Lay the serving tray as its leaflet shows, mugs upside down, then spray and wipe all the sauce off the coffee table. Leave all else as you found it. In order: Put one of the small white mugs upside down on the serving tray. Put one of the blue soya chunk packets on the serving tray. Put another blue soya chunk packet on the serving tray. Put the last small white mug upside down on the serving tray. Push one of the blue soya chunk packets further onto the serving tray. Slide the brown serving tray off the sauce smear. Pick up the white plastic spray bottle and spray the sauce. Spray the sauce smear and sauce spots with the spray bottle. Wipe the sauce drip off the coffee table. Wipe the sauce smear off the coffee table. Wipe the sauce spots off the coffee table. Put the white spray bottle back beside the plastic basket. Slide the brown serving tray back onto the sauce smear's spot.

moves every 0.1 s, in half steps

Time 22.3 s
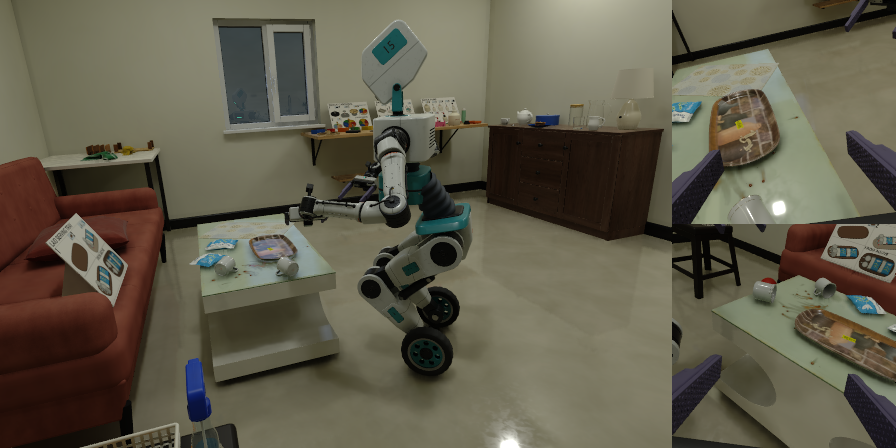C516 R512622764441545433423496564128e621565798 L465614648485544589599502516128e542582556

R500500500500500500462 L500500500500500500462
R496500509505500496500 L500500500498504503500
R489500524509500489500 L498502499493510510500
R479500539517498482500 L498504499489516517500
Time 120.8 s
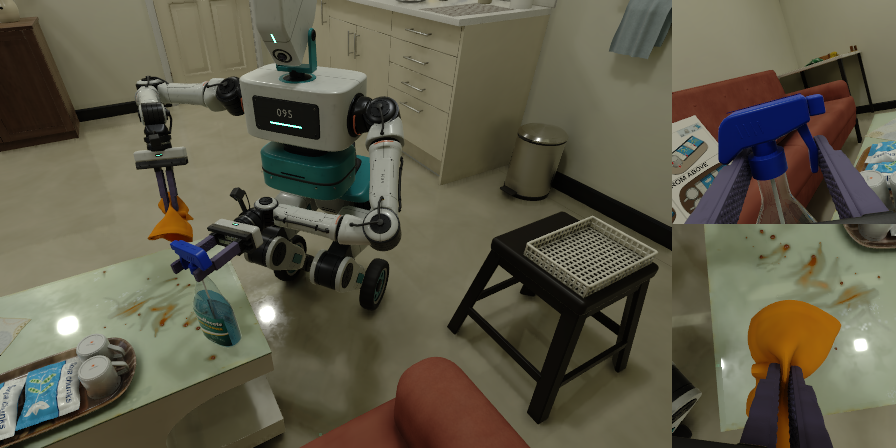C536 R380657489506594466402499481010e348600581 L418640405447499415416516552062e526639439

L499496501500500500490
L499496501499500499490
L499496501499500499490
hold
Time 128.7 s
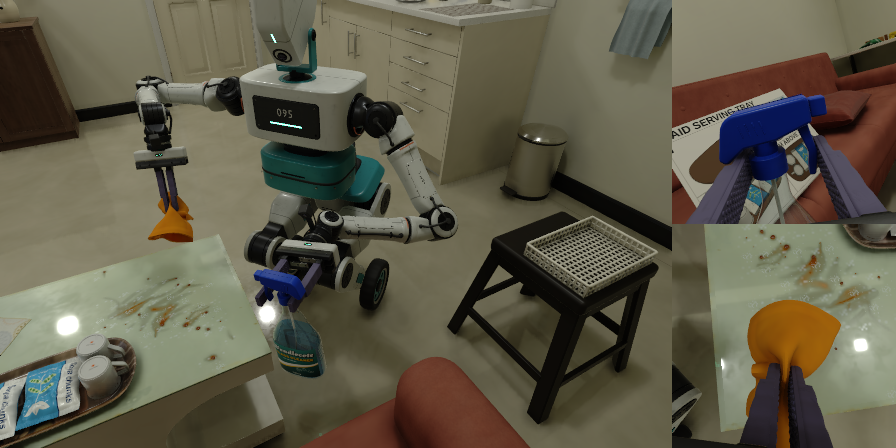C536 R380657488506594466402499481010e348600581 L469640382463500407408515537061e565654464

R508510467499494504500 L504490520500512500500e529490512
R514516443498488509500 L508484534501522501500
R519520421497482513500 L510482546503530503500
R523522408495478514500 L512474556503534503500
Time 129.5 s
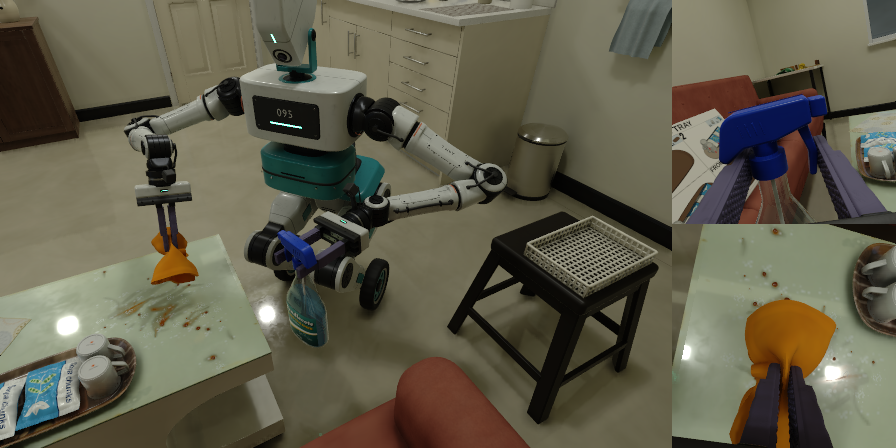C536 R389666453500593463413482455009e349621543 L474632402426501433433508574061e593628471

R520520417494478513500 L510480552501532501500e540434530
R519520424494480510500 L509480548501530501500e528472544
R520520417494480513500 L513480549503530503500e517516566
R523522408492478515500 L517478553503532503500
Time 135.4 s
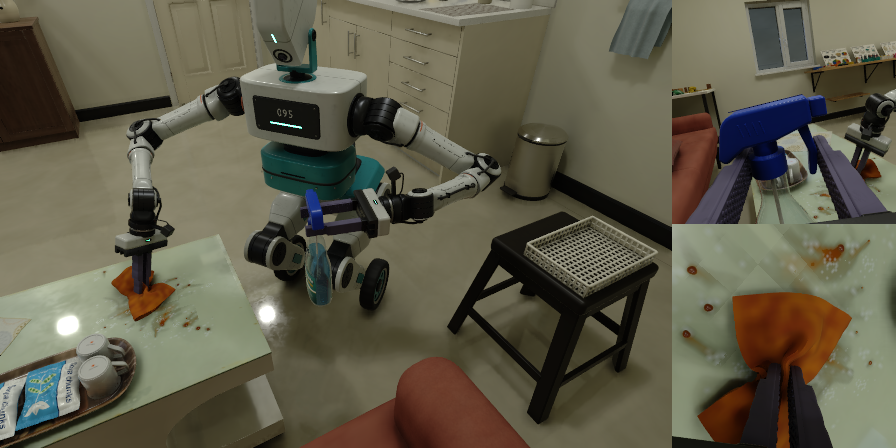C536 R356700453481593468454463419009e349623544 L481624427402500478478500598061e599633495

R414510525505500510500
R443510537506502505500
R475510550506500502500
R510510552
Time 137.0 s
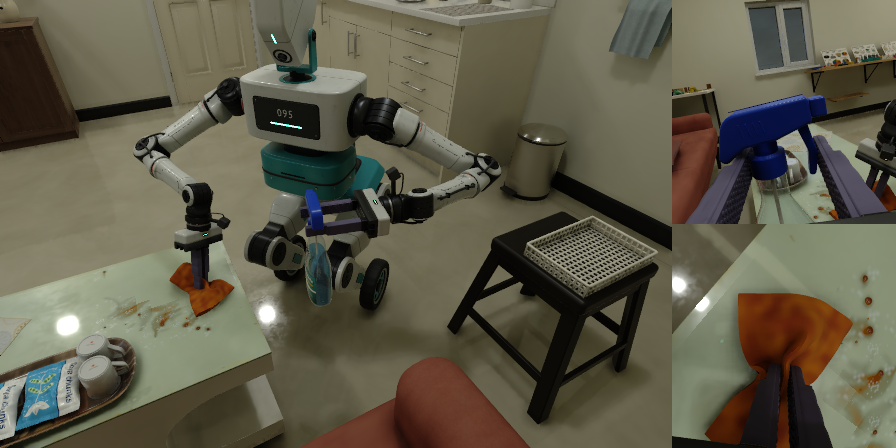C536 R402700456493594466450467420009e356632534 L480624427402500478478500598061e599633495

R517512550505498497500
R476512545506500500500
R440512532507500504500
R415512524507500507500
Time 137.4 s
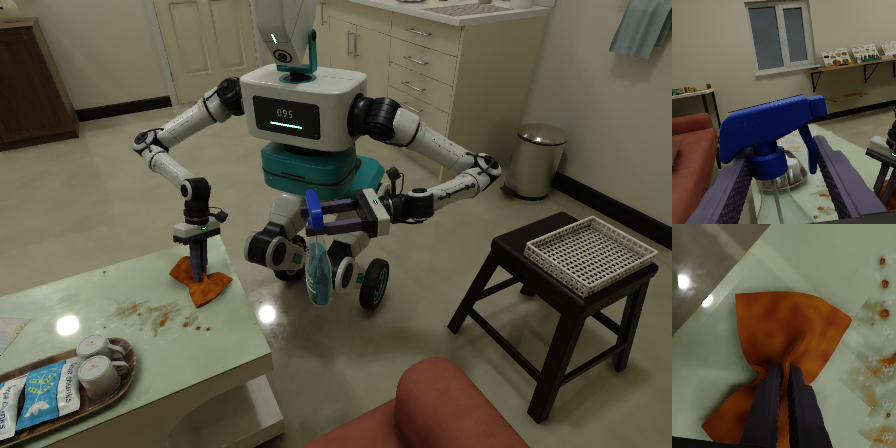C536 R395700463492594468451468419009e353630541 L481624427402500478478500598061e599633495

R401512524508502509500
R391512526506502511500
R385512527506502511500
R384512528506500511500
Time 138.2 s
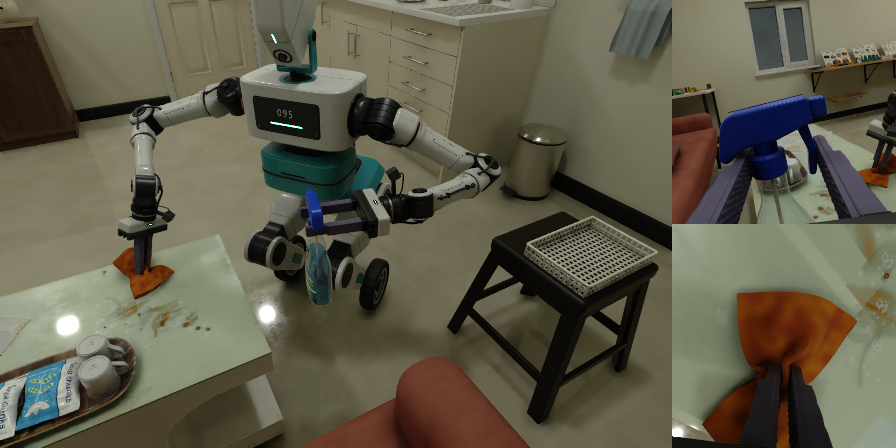C536 R349700473478594473455466417009e347617561 L481624427402500478478500598061e599633495

R386508530506502511500
R393508528505502510500
R401508524506500508500e498484511
R412508524506500508500e498484506
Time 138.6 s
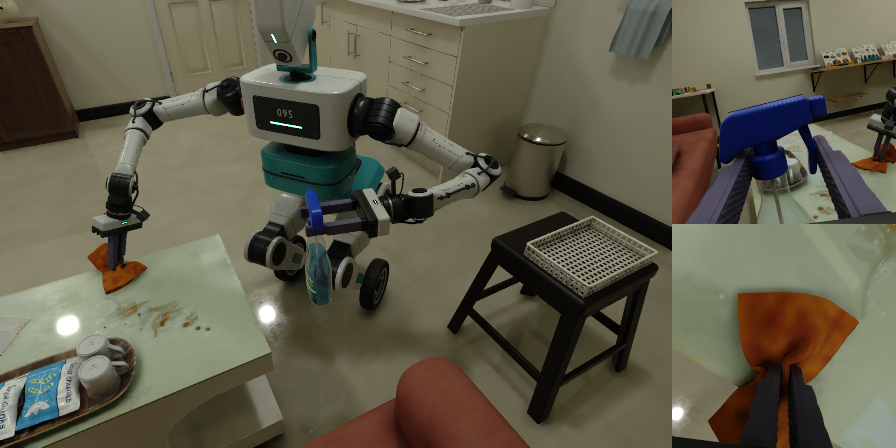C536 R327700478472593476457465417009e346614565 L480624427402500478478500598061e599633495

R428508521505500507500e499494504
R457508515
hold
hold
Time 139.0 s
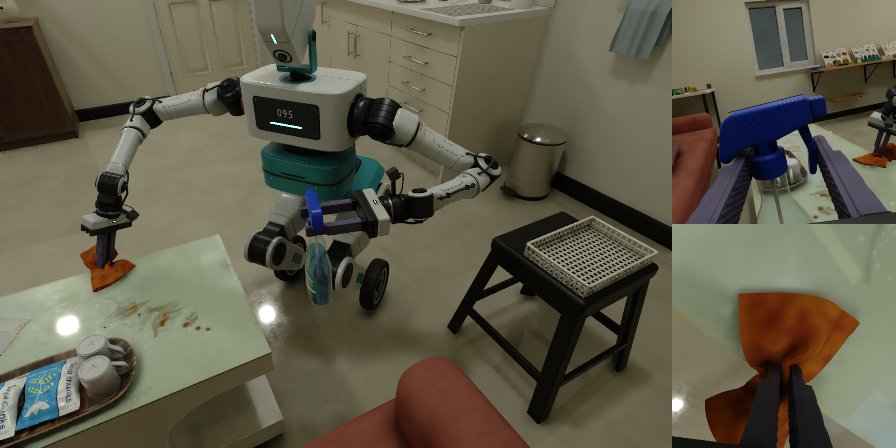C536 R319700480470592477458465416009e346612566 L480624427402500478478500598061e599633495

hold
hold
R498508487
R497508470500498500500
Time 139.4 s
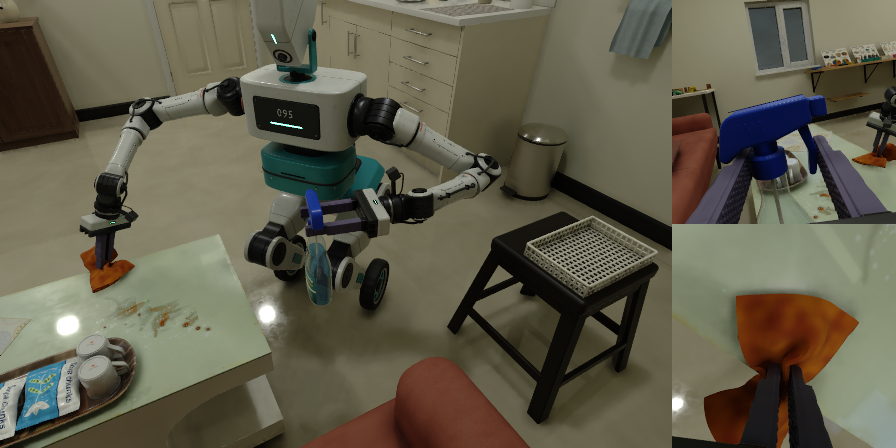C536 R319700478470592477458465416009e346613565 L480624427402500478478500598061e599633495

R508508451499498499500
R520508438496498496500
R525508426496498496500
R525508418494498498500
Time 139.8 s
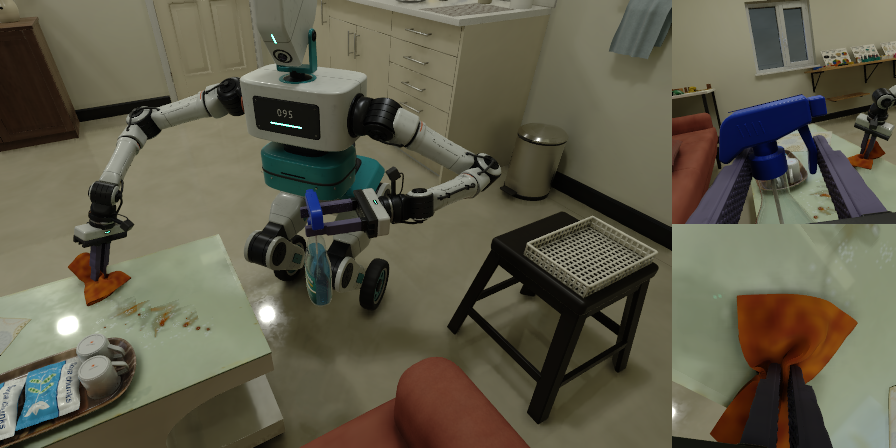C536 R321700466471592474458464417009e347617555 L480624427402500478478500598061e599633495

R527508412491500498500
R536508414491500498500
R560508438494498495500
R586510464497498492500
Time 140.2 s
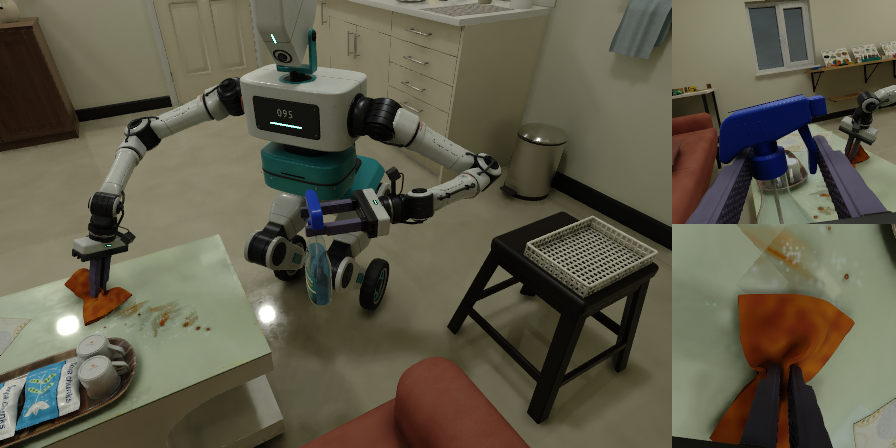C536 R332700448474591469457460419009e349621543 L480624427402500478478500598061e599633495

R602510478498500490500
R611510481499500489500
R615510482499498489500
R615510482499498489500
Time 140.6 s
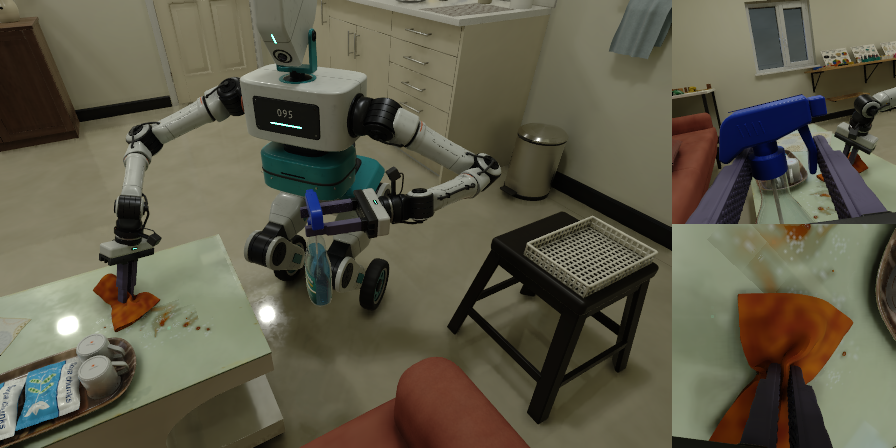C536 R351700444479592467455461420009e351624538 L480624427402500478478500598061e599633495

R617510483499500489500e518516465
R617510483499500489500e519516463
R618510481498500487500
R618510481498500487500
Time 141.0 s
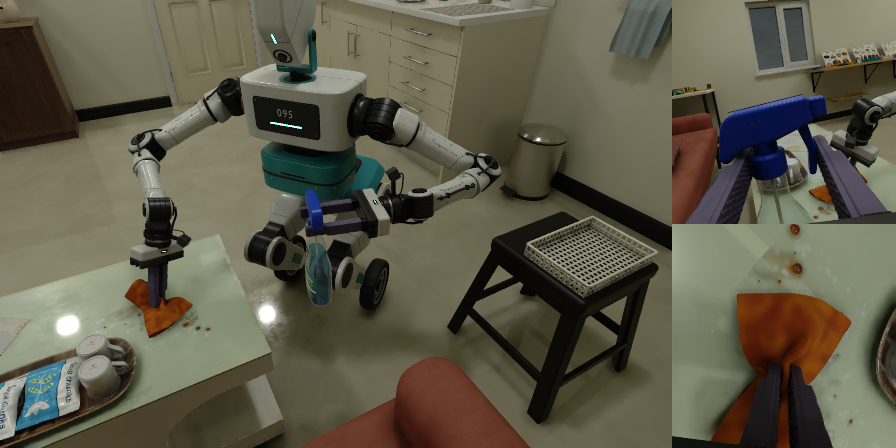C536 R379700438487592464452463421009e355628531 L480624427402500478478500598061e599633495

R617510483499500489500
R617510483501498487500
R617510483501498487500
R617510483501500487500
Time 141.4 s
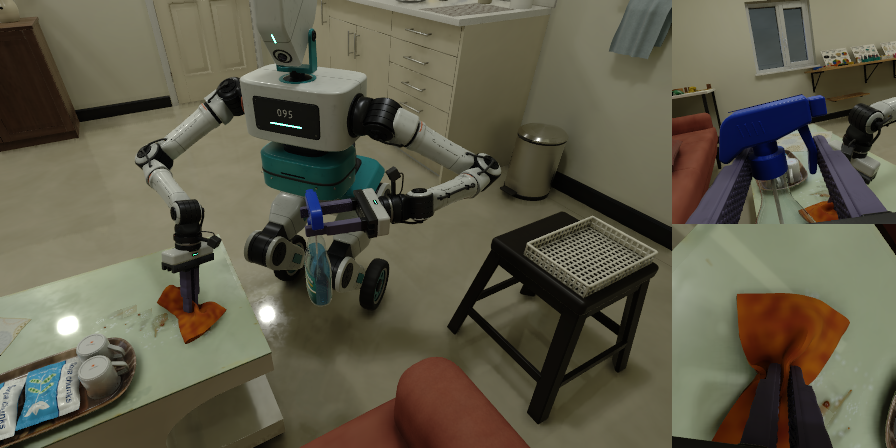C536 R403700433494593463450465421009e363633521 L480624427402500478478500598061e599633495

R614510483501500487500
R612510482501500487500
R608510478499500489500
R599510470499500489500
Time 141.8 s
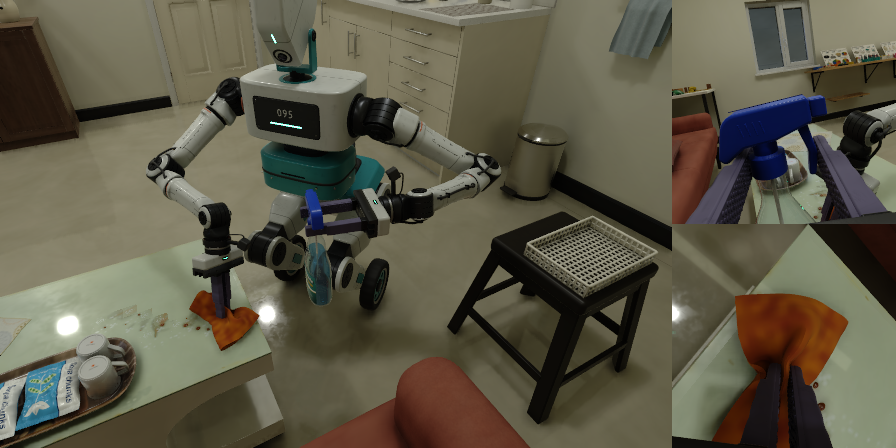C536 R426700427500592462447468421009e373637510 L480624427402500478478500598061e599633495

R580510461499500492500
R557510454498500493500
R527510460
R498510472497500497500
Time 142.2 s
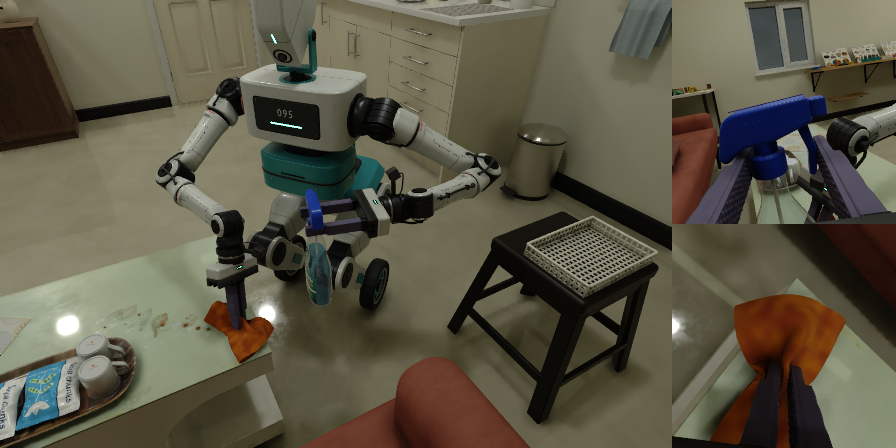C536 R435700418504592460447468422009e383637502 L480624427402500478478500598061e599633495

R465510491500502500500
R437510508502502504500
R415510518503502508500
R401510522503502508500
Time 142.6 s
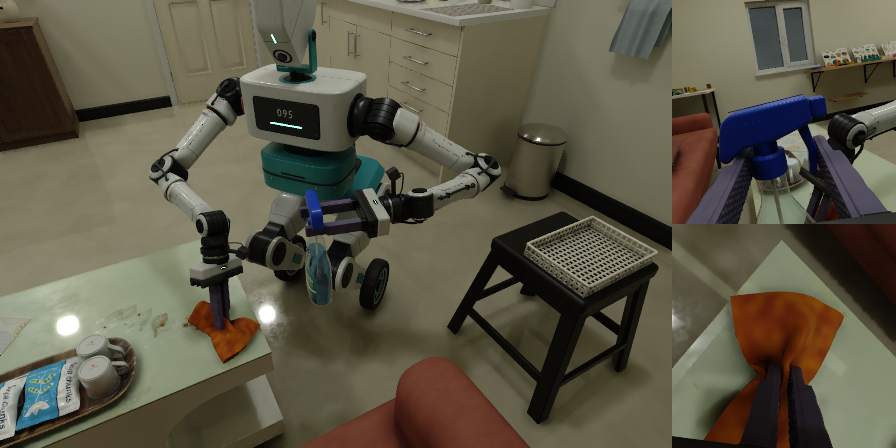C536 R422700419500592460448466422009e378636505 L480624427402500478478500598061e599633495

R389510522505502510500
R385510524505502510500
R384510525505502510500
R384510525504502511500
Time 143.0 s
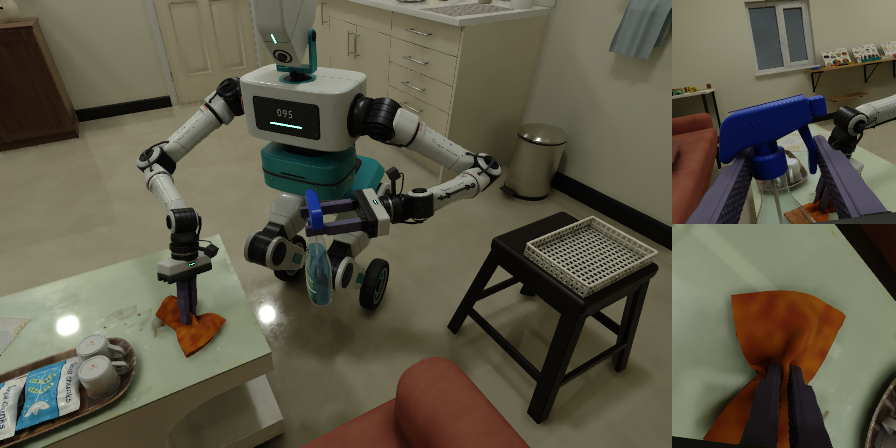C536 R398700424494592461450464422009e367632514 L480624427402500478478500598061e599633495

R384510525504502511500
R383510527504502511500
R381510526505502510500
R382510524505502510500
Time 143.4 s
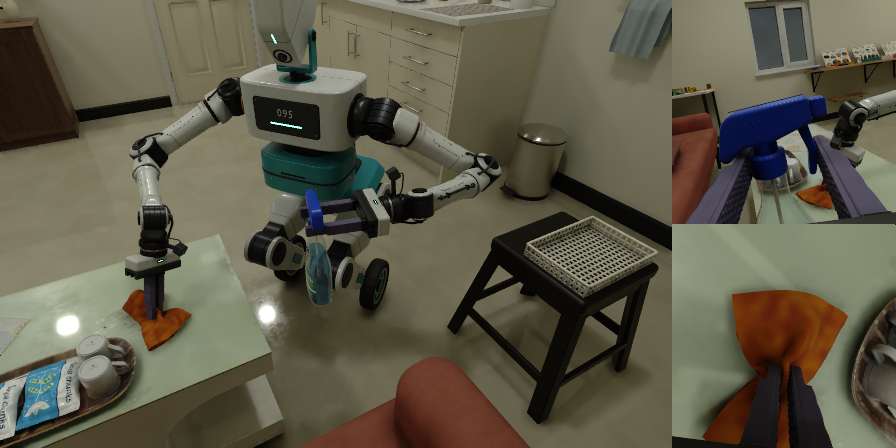C536 R374700429487592463452462421009e359629523 L480624427402500478478500598061e599633495

R384510525504500511500
R384510525504500511500
R390510525504502511500
R398510525502502510500
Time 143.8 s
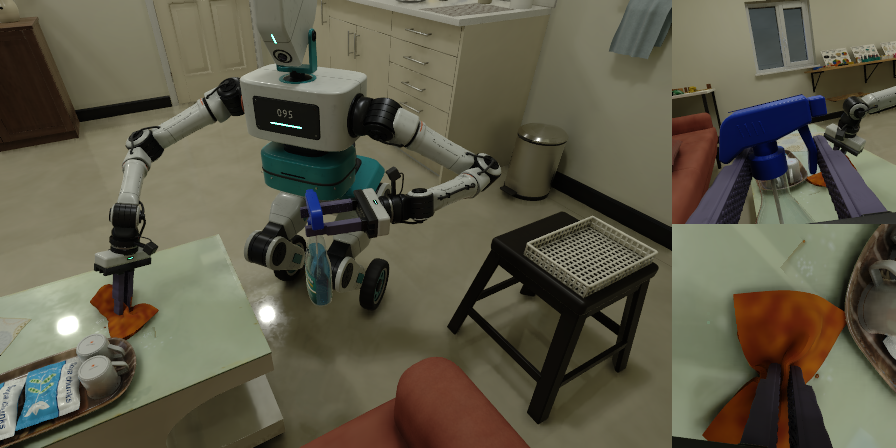C536 R351700433480591464454459421009e354625530 L480624427402500478478500598061e599633495

R406510521501500511500
R417508515502500510500
R448508486499500507500
R482508457495500503500
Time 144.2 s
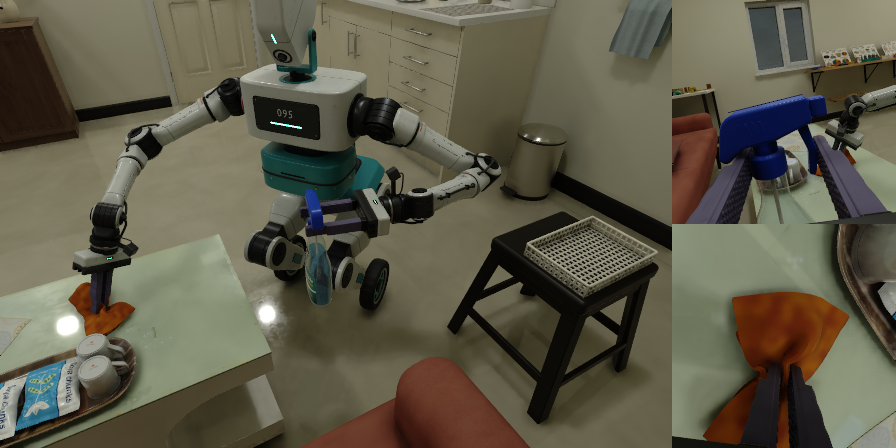C536 R337700433476590463457456422009e353624532 L480624427402500478478500598061e599633495

R524508452494500500500
R557510460496500496500
R585510471498500493500
R598510480501500490500
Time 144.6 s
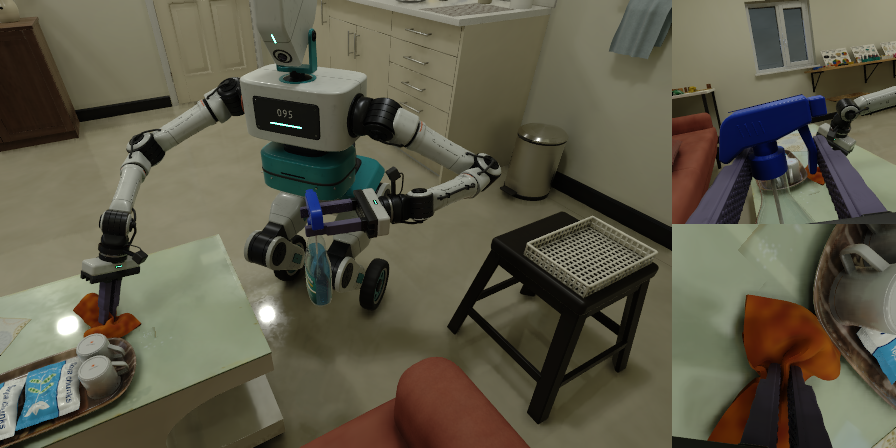C536 R350700424478589460455455423009e357626525 L480624427402500478478500598061e599633495

R608510484501498487500
R615510482501498487500
R618508481501500487500
R617508483501500487500
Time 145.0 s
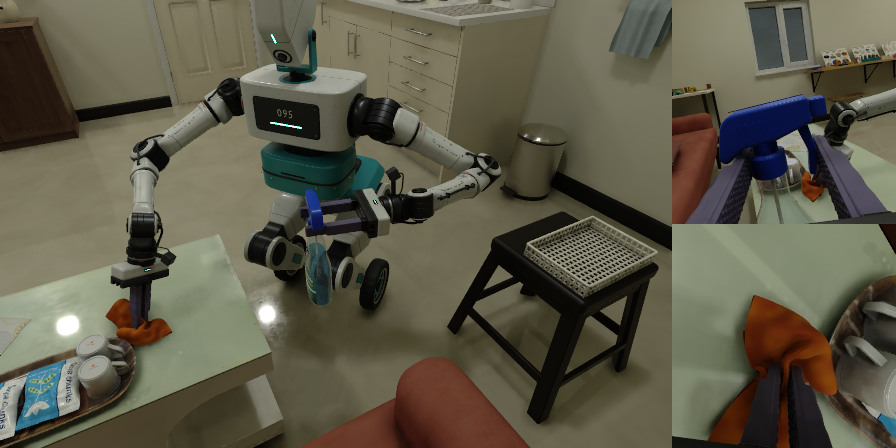C536 R373700419485590460452458423009e361629519 L480624427402500478478500598061e599633495

R614510483499500489500
R612510482499500489500
R595508486501500490500
R570508493499500492500
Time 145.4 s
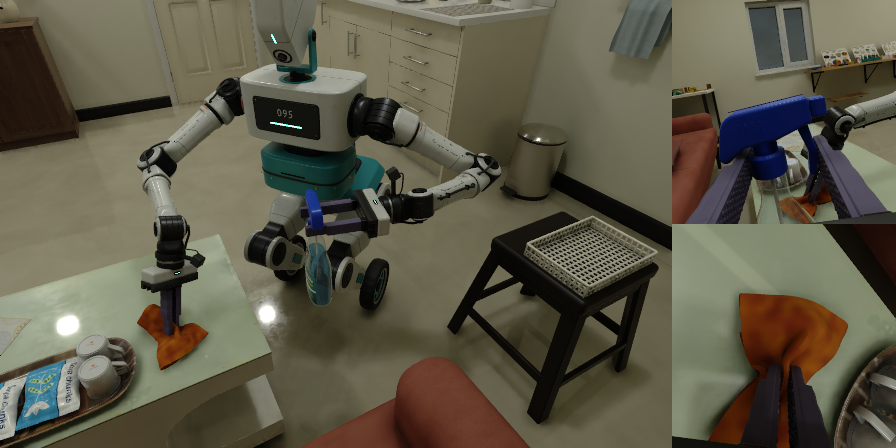C536 R394700415491591459450460423009e368631511 L480624427402500478478500598061e599633495

R540510498
R516510500501500496500
hold
hold
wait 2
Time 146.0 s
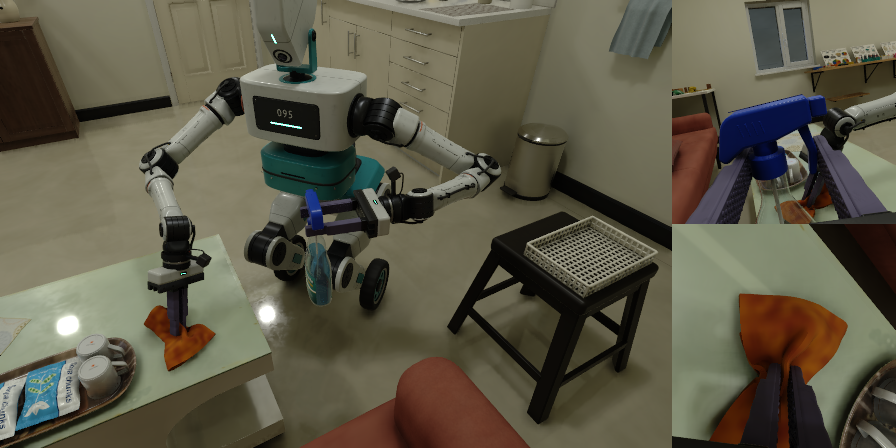C536 R397700414493590458449460423009e370632510 L480624427402500478478500598061e599633495

R503484503
R503456503
R499430501
R498418506501504499500
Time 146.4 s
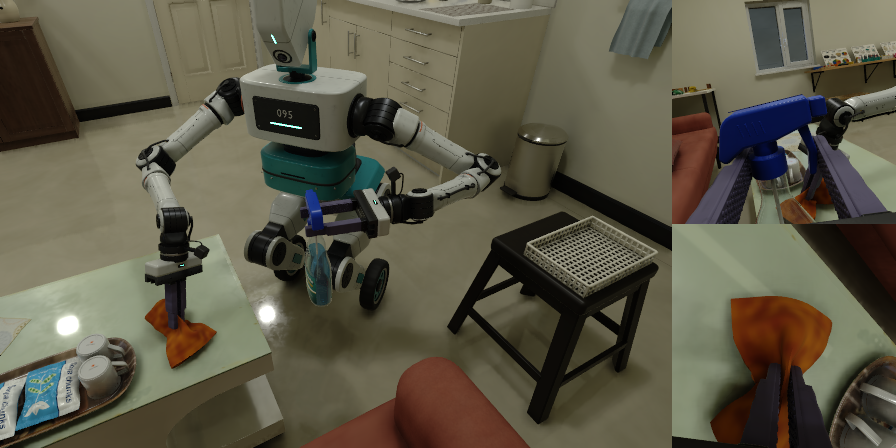C536 R398692415493591458449461423009e368629510 L480624427402500478478500598061e599633495

R496422520502512494500
R494432534502520489500
R490446547503526484500
R490458553503530481500
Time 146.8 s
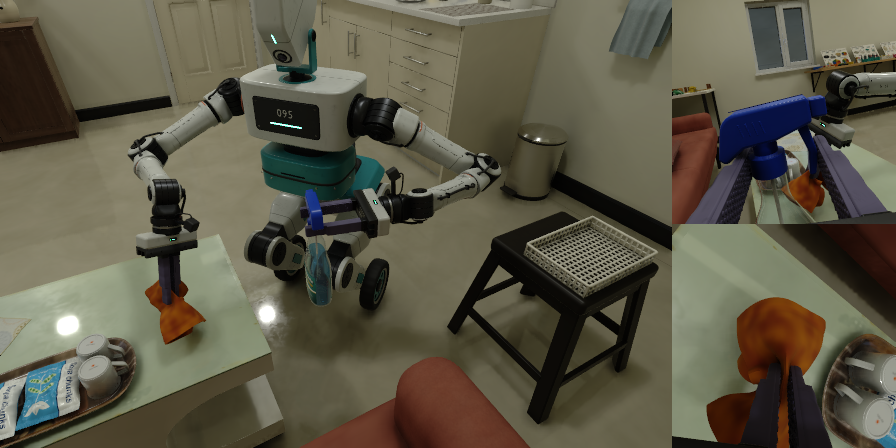C536 R396676422495592460437466430009e363624513 L480624427402500478478500598061e599633495

R489466554504532480500
R488468556506532481500
R488466556505532483500
R491466556503532481500
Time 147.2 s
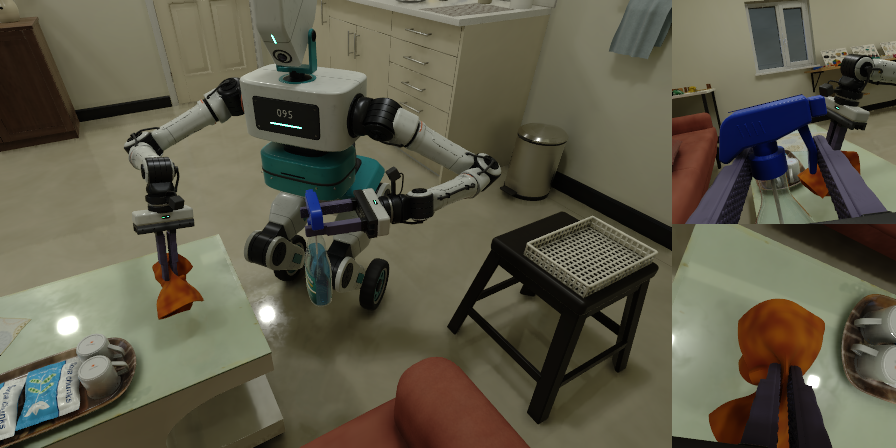C536 R394669434498593463418478447009e357623521 L480624427402500478478500598061e599633495

R491466556504532480500
R491466556506530481500
R489466554505530483500
R490468553505530483500
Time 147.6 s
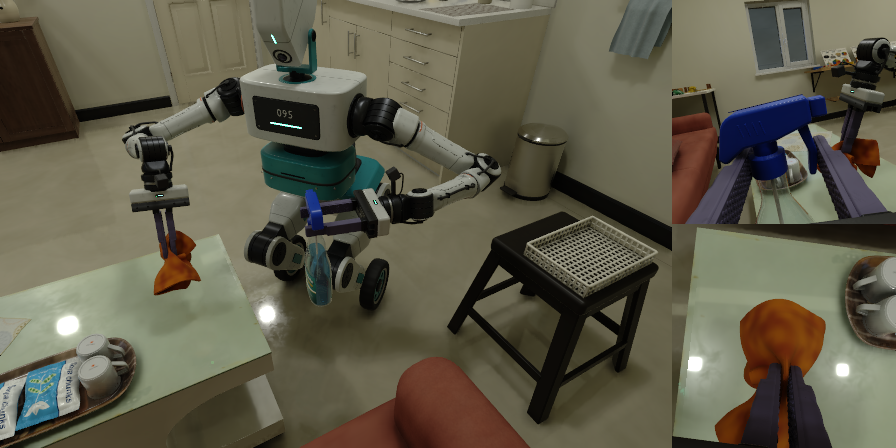C536 R392661446503594465406491467009e352621531 L480624427402500478478500598061e599633495

R493474542503524484500
R495482530504518490500
R497490516502510494500
R499496504
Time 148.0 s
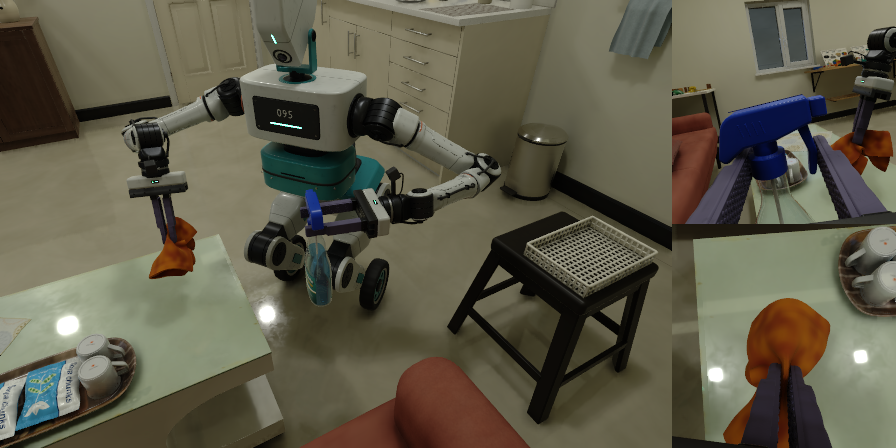C536 R391657453506594466402500480008e350620536 L480624427402500478478500598061e599633495

hold
hold
R500500500500502500500
hold
hold
